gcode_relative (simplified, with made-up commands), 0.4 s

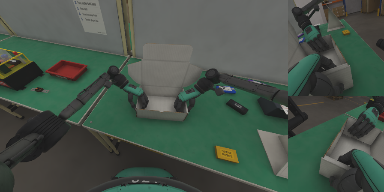R 416 -206 27, -36 1 -93, 5 100 -1, 8, tips 17 37 122, 22 60 125, 4 60 123, -12 61 121, -28 64 109. L 433 27 41, -45 -15 -88, 8 97 -21, 22, tips 17 -29 124, 21 -66 125, 4 -67 125, -12 -67 121, -28 -85 110. Base. Head 0 46. Camera 117 1 528, 63 0 -78, 0 -100 0

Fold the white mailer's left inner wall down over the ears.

T1 G91 G1 X-0.3 Y0.1 Z-0.1 A0.0 B0.0 C0.0 S0.0
T2 G91 G1 X1.6 Y-0.8 Z-7.7 A13.7 B-1.0 C-0.2 S24.5
T2 M100 (thumb) 0.3 2.1 0.0
T2 M100 (index) 0.0 -2.1 0.2
T2 M100 (middle) 0.0 -2.5 0.3
T2 M100 (ring) 0.3 -1.4 0.1
